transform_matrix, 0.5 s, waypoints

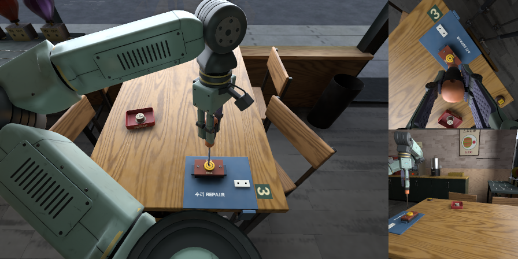R 535 -44 235, -6 -2 -100, -76 65 4, 30. Base. Head 0 50. Camera 233 0 596, 64 0 -77, 0 -100 0
matrix: -0.649 -0.758 -0.064 0.535 -0.759 0.651 -0.018 -0.044 0.055 0.037 -0.998 0.235; gripper: 0.030
base: 0.000 0.000 0.000
head: 0.001 0.872

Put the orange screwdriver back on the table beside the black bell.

matrix: 0.072 -0.987 -0.142 0.536 -0.997 -0.067 -0.038 -0.004 0.028 0.144 -0.989 0.227; gripper: 0.022
